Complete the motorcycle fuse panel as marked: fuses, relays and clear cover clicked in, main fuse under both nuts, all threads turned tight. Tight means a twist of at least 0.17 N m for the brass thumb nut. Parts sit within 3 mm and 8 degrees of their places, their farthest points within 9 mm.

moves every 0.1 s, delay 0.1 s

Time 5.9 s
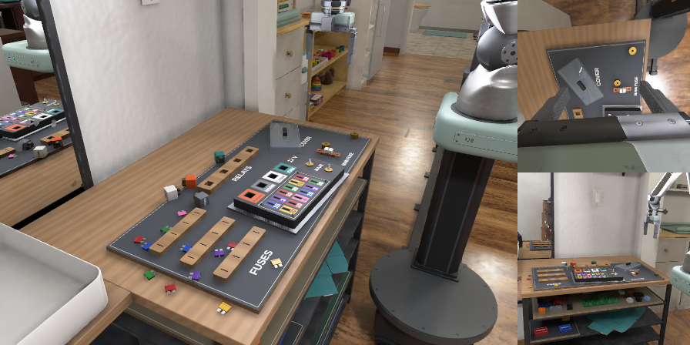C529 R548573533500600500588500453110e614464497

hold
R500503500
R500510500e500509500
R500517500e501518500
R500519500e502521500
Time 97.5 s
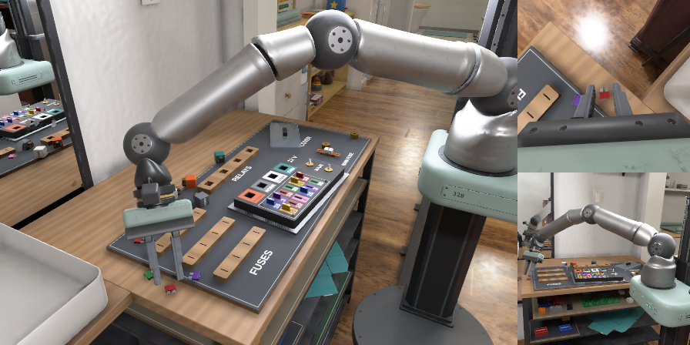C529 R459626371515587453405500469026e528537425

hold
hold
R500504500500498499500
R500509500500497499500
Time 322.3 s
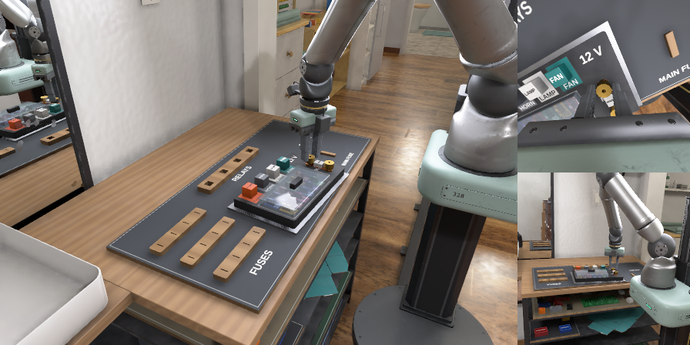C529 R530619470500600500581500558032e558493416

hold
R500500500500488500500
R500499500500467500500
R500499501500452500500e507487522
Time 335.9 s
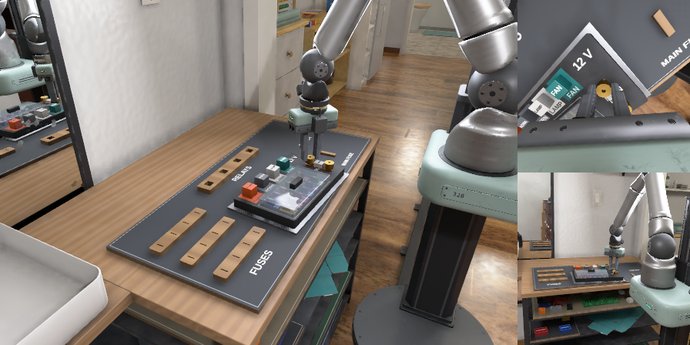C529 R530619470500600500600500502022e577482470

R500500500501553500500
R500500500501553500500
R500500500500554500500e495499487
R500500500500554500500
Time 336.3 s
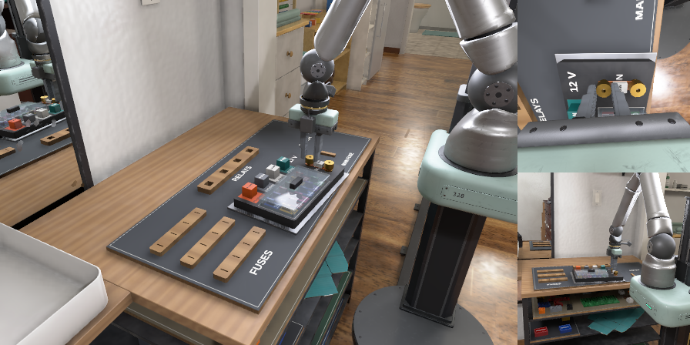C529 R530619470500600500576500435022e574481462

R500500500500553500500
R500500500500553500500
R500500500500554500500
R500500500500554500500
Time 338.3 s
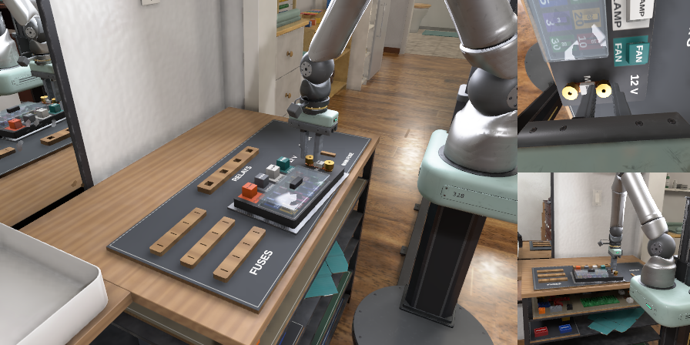C529 R530619470500600500422500563023e565484437

hold
hold
R500500500500500500510
R500500500500500500509
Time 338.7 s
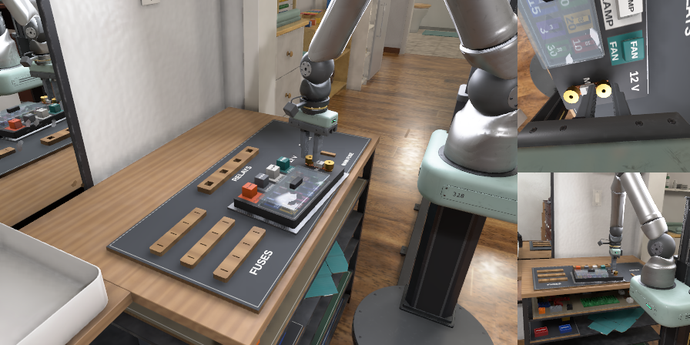C529 R530619470500600500423500564025e565484436

hold
hold
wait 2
R500493500
R499485500
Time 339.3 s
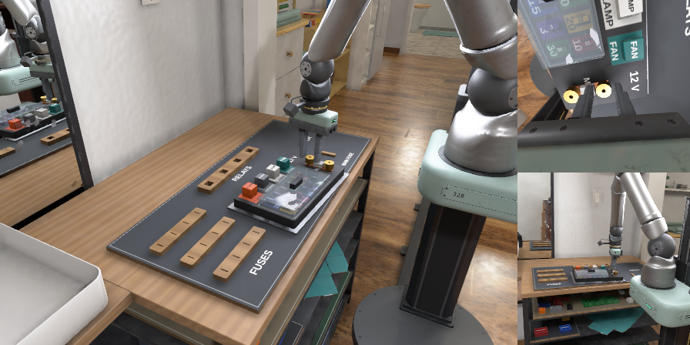C529 R530617470500600500423500564031e566483436

R498476500
R496468501500500500528
R493461502
R490458502
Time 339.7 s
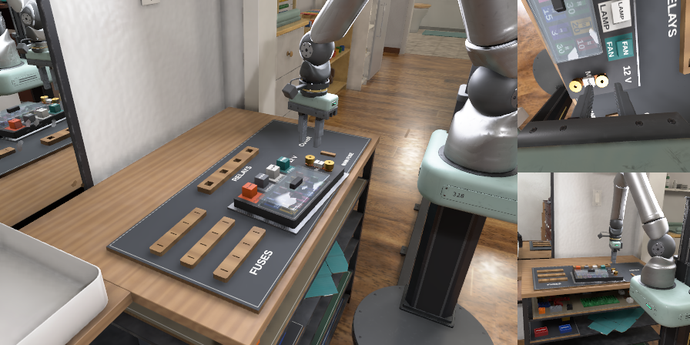C529 R528604471499600500423500564060e576478433

R488459503
R487464503
R488473503
R491482502
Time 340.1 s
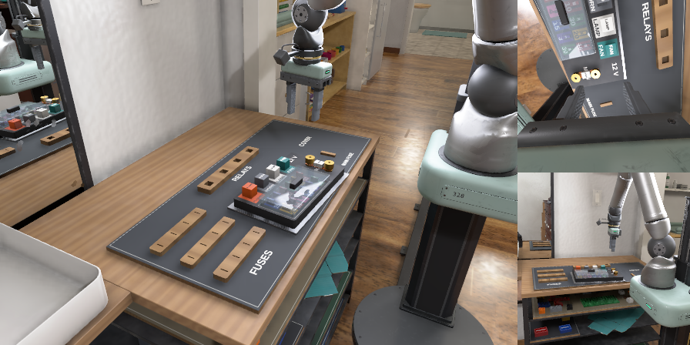C529 R523588472500600500423500564059e584474433

R495491501
hold
hold
hold
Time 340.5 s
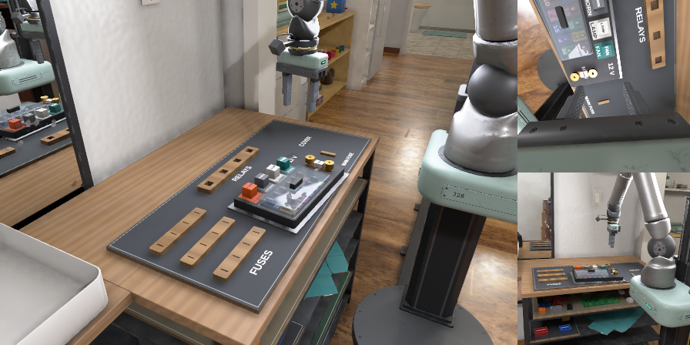C529 R522586472500600500423500564059e584474433

hold
hold
hold
hold
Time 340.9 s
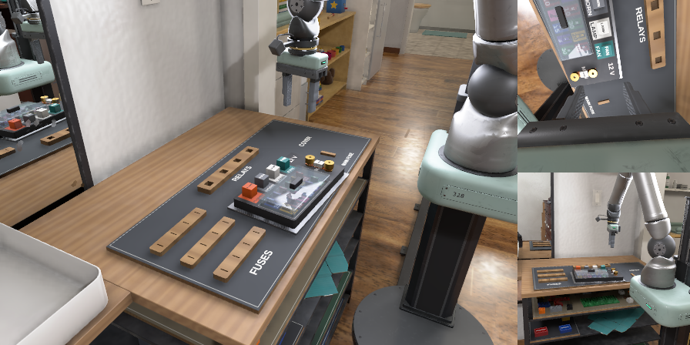C529 R522586472500600500423500564059e584474433

hold
hold
hold
hold
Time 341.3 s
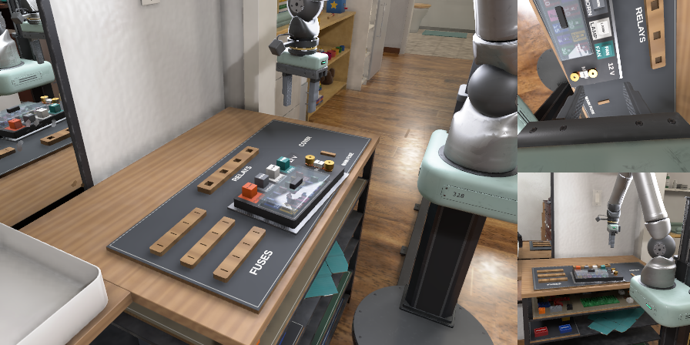C529 R522586472500600500423500564059e584474433

done
